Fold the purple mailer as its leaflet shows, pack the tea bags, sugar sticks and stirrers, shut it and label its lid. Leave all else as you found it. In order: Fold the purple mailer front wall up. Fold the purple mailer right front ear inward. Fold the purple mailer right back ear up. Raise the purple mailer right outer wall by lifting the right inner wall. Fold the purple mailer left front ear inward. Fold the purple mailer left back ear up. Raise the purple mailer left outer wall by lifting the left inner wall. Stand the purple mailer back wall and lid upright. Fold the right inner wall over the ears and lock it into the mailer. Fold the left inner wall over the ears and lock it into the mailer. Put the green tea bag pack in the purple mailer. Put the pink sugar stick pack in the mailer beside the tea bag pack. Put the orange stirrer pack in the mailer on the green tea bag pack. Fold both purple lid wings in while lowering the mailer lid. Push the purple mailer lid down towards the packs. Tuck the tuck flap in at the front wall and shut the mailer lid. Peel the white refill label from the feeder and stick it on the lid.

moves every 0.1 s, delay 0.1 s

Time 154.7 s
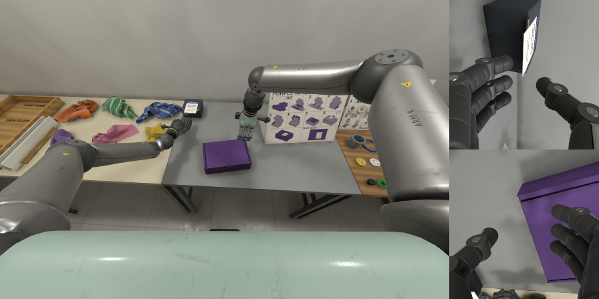C556 R522643374493599513492512401059t500461645i523537647m500537647r477537646e577540319 L441660412524525594506403525026t500523645i523479646m500479647r477479646e395585299 E500556

L500502504
L500500500
hold
hold
L502501511500501500500t500498500i500501500m500502500r500501500
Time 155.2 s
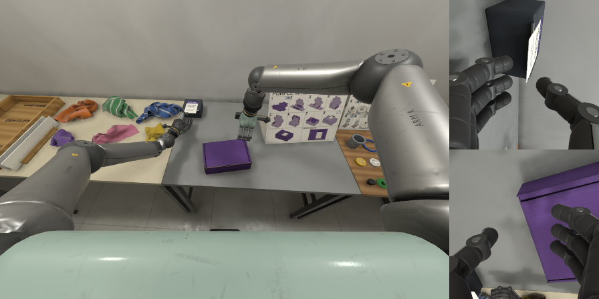C556 R522643374493599513492512401059t500461645i523537647m500537647r477537646e577540319 L440662415524526594506403525026t500523645i523479646m500479647r477479646e399588300 E500556

L503503523500503500500t500496500i500504500m500504500r500504500
L503502525
L502499521t500495500i500505500m500504500r500504500
L502498514t500495500i500505500m500505500r500504500
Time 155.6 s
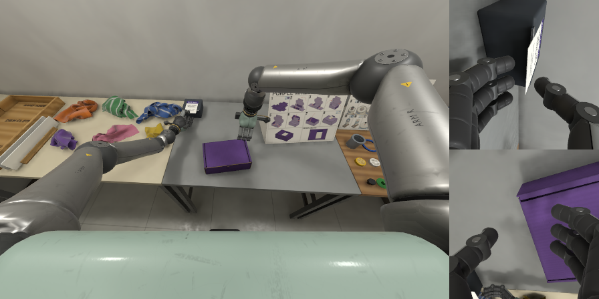C556 R522643374493599513492512401059t500461645i523537647m500537647r477537646e577540319 L441663423527525593507403525020t500520645i523482646m500482647r477481646e407592302 E500556

L501498508500500501500t500495500i500505500m500505500r500504500
Lt500495500i500505500m500505500r500504500
Lt500495500i500505500m500505500r500504500
R500499499 Lt500495500i500505500m500505500r500504500
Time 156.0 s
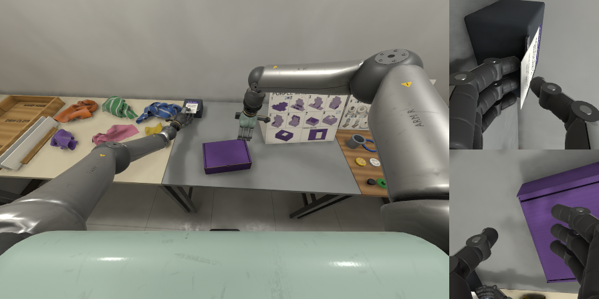C556 R522643373493599513492512401059t500461645i523537647m500537647r477537646e577540319 L441663428527526593507403525010t500515645i523487647m500487647r477485646e414594304 E500556

L501498499t500495500i500505500m500505500r500504500
Lt500495500i500505500m500505500r500504500
Lt500495500i500505500m500505500r500504500
L500498498r500504500
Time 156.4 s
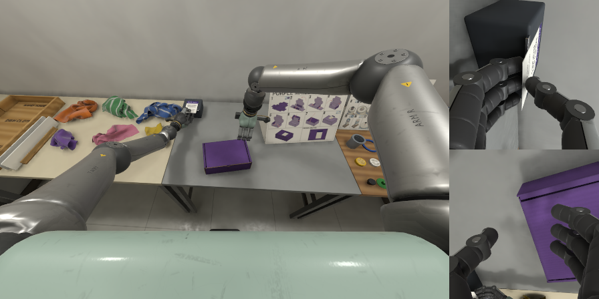C556 R522643374493599513492512401059t500461645i523537647m500537647r477537646e577540319 L442663428527526593507403525000t500510645i523492647m500493647r477490646e414594304 E500556

Lt500500499m500501499r500505500
Lt500497499m500503499r500500499
Lt500493497i500502499m500505498r500501499
Lt500489495i500504498m500507497r500502498
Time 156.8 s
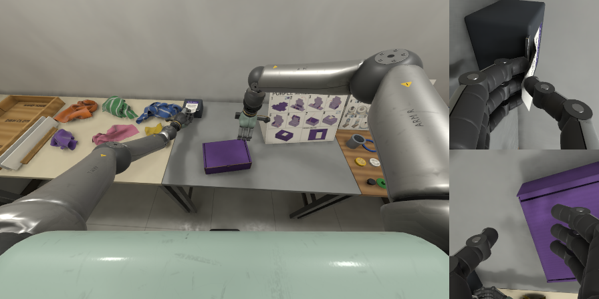C556 R522643374493599513492512401059t500461645i523537647m500537647r477537646e577540319 L442663428527526593507403525000t500509645i523496647m500493647r477494646e414594304 E500556

Lt500489495i500504498m500508497r500503499
Li500504498m500509496
hold
hold
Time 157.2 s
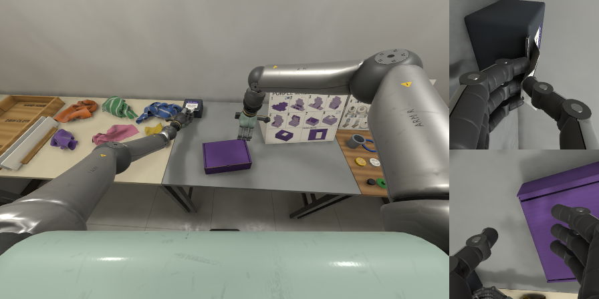C556 R522643374493599513492512401059t500461645i523537647m500537647r477537646e577540319 L442663428526526593507403525000t500507645i523497646m500493647r477495645e414594304 E500556

Lm500509496
L500497497
L499496497
hold
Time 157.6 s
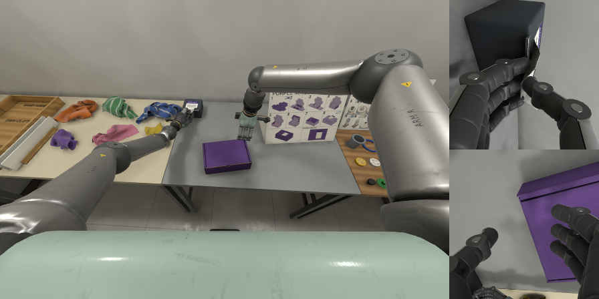C556 R522643374493599513492512401059t500461645i523537647m500537647r477537646e577540319 L442663428526526593507403525000t500507645i523499645m500493647r477495645e414594304 E500556

hold
L499493494
L499486491499500500500
L499479485497500500500m500511495r500502499
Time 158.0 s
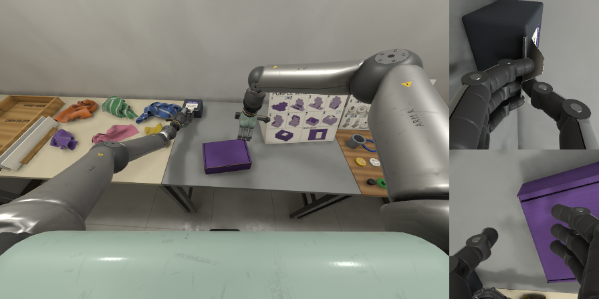C556 R522643373493599513492512401059t500461645i523537647m500537647r477537646e577540318 L441662427526526593507403525000t500506644i523501644m500493648r477495645e412592304 E500556

L499471481497500500500e464465501
L499468478495500500500
L500468476494501500500
L500473479495501500500
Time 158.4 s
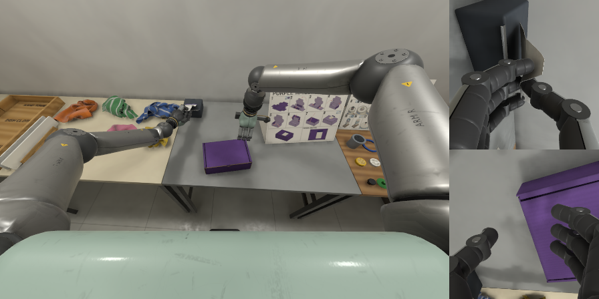C556 R522642374493599513492512401059t500461645i523537647m500537647r477537646e577540319 L441651420526531592507405530000t500506644i523501644m500493648r477496645e395577303 E500556

L500481485
L501490492499500500500
hold
L501498500
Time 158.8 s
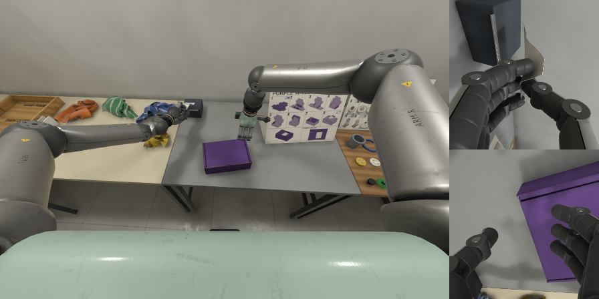C556 R522642374493599513492512401059t500461645i523537647m500537647r477537646e577540319 L440643414526535590508406535000t500506644i523501644m500493648r477496645e386569300 E500556

hold
hold
hold
L501499499
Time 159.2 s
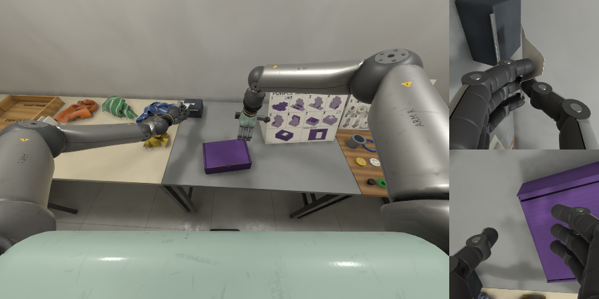C556 R522642374493599513492512401059t500461645i523537647m500537647r477537646e577540319 L440643414526535590508407535000t500506644i523501644m500493648r477496645e386569300 E500556

hold
hold
hold
L518498481499499500500t500495498i500499501m500509496r500501500
L536497464499497500500t500496499i500498501r500499500
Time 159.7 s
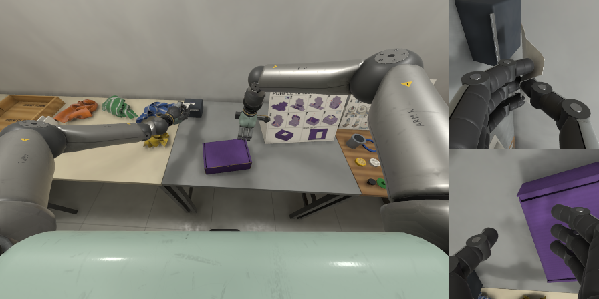C556 R522642374493599513492512401059t500461645i523537647m500537647r477537646e577540319 L441643413526536590508407535000t500506644i523501644m500493648r477496645e386569300 E500556

L543496457499496500500t500498499m500508497
L544497457498496500500t500498499i500498501e507501505
L544497457498496500500m500507497
L543497458499496500500t500498499
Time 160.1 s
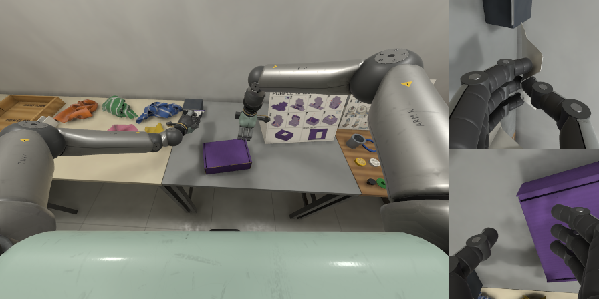C556 R522642374493599513492512401059t500461645i523537647m500537647r477537646e577540319 L459642395521538590505408538000t500507645i523499645m500493648r477495645e386569300 E500556

L543498457499497500500i500499501r500499501
L542497458499497500500
L542497458499496500500m500506498e531509516
L543498458499496500500i500499500e541505521
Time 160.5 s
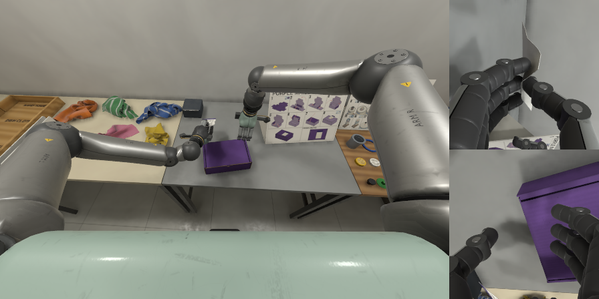C556 R522643374493599513492512401059t500461645i523537647m500537647r477537646e577540319 L478641377516540590504408540000t500507645i523497646m500493648r477494646e393573304 E500556

L543499458499496500500t500498500e552500525
L542501458498496500500e563493527
L541506458498496500500e571490523
R499499499 L536512460499496500500t500498499e570495513
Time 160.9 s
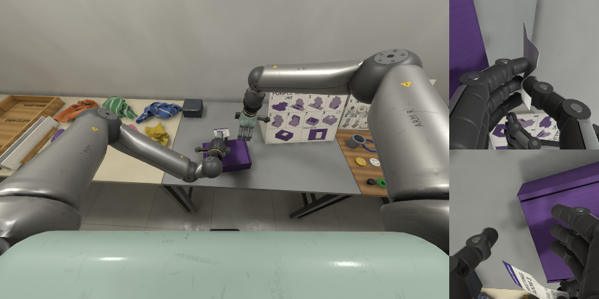C556 R522643374493599513492512401059t500461645i523537647m500537647r477537646e577540319 L496642359511542590501409542000t500507645i523497646m500493648r477493646e416572315 E500556

R490498499500497500500 L526521467499497500500e555509503
R479496501500493499500 L516525476499497500500e534518496
R464496503499489498500 L507523482
R457498502499486498500 L501515488
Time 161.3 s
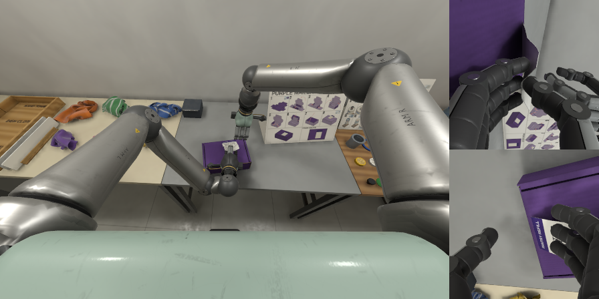C556 R515642375493599512499512401059t500461645i523537647m500537647r477537646e571540320 L505651346507543590499410543000t500507645i523497646m500493648r477493646e441573318 E500556

R465506496499489499500 L499510492
R479512491500493499500 L500505495
R493512490
R501509491
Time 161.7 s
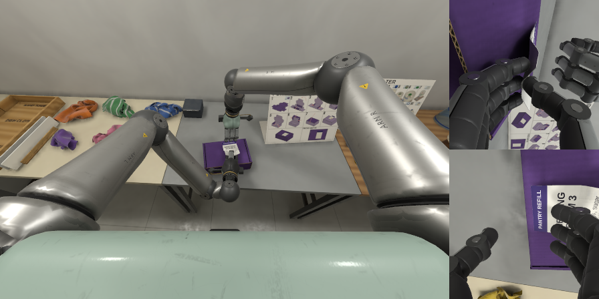C556 R503646373494599510514510402059t500461645i523537647m500537647r477537646e559542321 L506655344507543590499410543000t500507645i523497646m500493648r477493646e446575317 E500556

R502505494
hold
hold
hold
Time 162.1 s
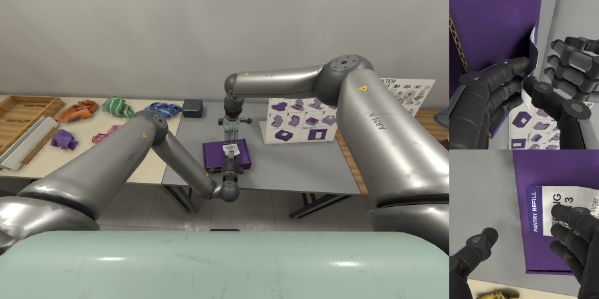C556 R503648371493599510514511402059t500461645i523537647m500537647r477537646e559544321 L506655344507543590499410544000t500507645i523497646m500493648r477493646e446575317 E500556

R500499499
R500499499
R499499499 L499500498
hold
hold
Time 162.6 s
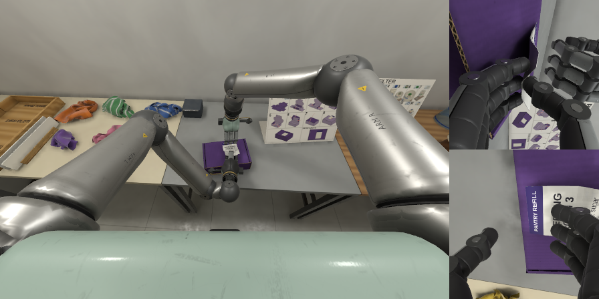C556 R503648371493599510514511402059t500461645i523537647m500537647r477537646e559544321 L506655344507543590499410544000t500507645i523497646m500493648r477493646e446575317 E500556

L500499499
hold
L500499497e492502500
L500499495500501500500e492499501
L500499494e494499501
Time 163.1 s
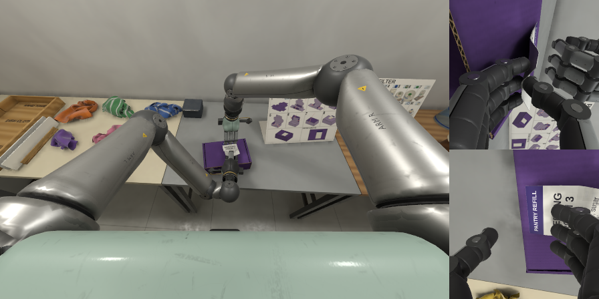C556 R503648371493599510514511402059t500461645i523537647m500537647r477537646e559544321 L506655343507543590499410544000t500507645i523497646m500493648r477493646e445575317 E500556

L500499495
L500499496
hold
hold
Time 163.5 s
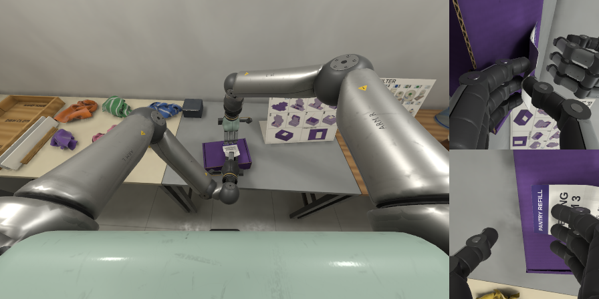C556 R503647371493599510514511402059t500461645i523537647m500537647r477537646e559544321 L506655342508543590500410544000t500507645i523497646m500493648r477493646e445573318 E500556

hold
R500508504
R499517508
R499518508
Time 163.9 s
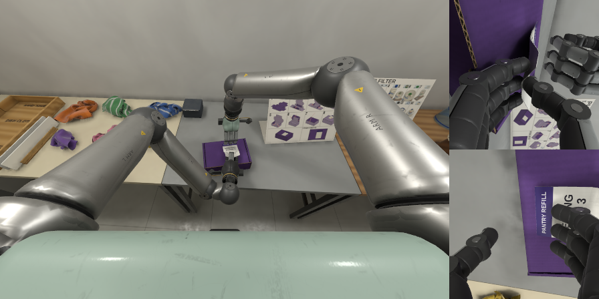C556 R503650373493599510514510401059t500461645i523537647m500537647r477537646e558545322 L506655342508543590500410544000t500507645i523497646m500493648r477493646e445574318 E500556

R499515505
R500509502
R499506500
hold
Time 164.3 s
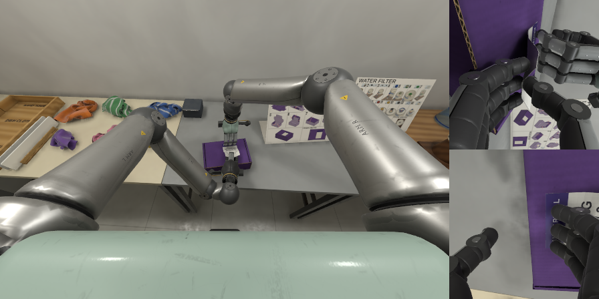C556 R502656375493599510514510401059t500461645i523537647m500537647r477537646e555550321 L506655342508543590500410544000t500507645i523497646m500493648r477493646e445574317 E500556

hold
hold
R500501499
R500502499
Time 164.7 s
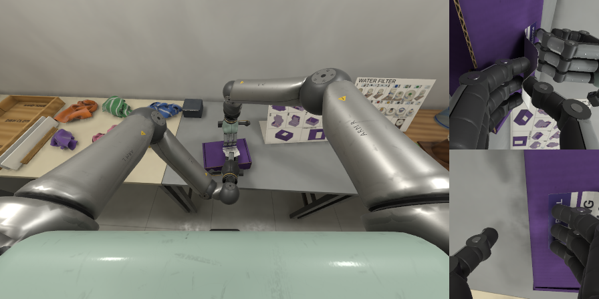C556 R502656375494599510514510401059t500461645i523538646m500537647r477537646e554550322 L506655342508543590500410544000t500507645i523497646m500493648r477493646e445574318 E500556

hold
R500503499
hold
hold
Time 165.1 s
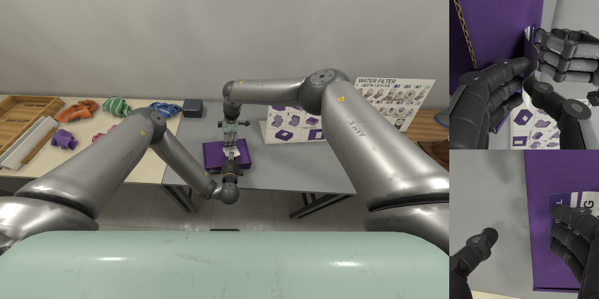C556 R502656376494599509514510401059t500461645i523538646m500537647r477537646e554551322 L506655342508543590500410544000t500507645i523497646m500493648r477493646e445574318 E500556

Ri500500501
hold
hold
Lt500499500m500503499
Lt500499500m500501500
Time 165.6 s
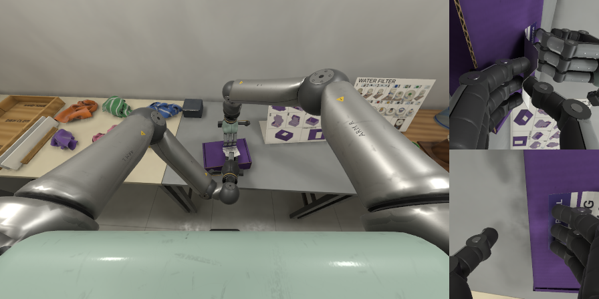C556 R502656376494599509513510401059t500461645i523538646m500537647r477537646e553551322 L506655342508543590500410544000t500507645i523497646m500493648r477493646e445574318 E500556

Ri500500502 Lt500501500i500499500m500499500r500499500
hold
Lt500502500i500498500m500499500r500498500
L500500500t500502500i500498500m500498500r500498500
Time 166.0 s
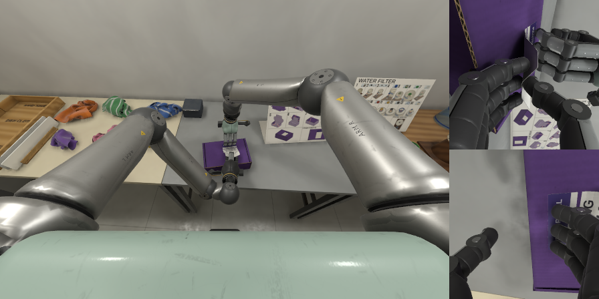C556 R502656376494599509513510401059t500461645i523537647m500537647r477537646e553551322 L506655342508543590500410544000t500508645i523496646m500492648r477493646e445574318 E500556

Ri500501501 Lt500505500i500494500m500494499r500495500
Lt500508499i500490500m500490498r500491500
L500499499t500508499i500490500m500488498r500491500
Lt500506500m500491498
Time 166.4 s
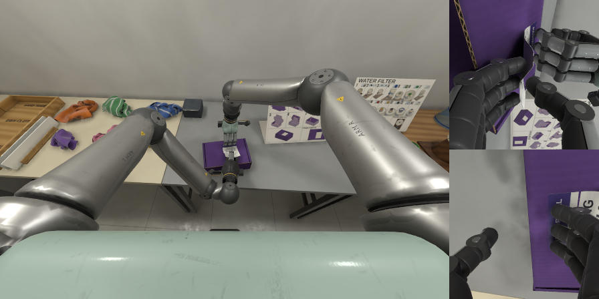C556 R502656376494599509513510401059t500461645i523537647m500537647r477537646e553551322 L506655342508543590500410543007t500512645i523491646m500487647r477488646e445574318 E500556

Lr500498500
L500501497500501500500
L500501497i500499500m500494500r500500501
L500500497e493500500
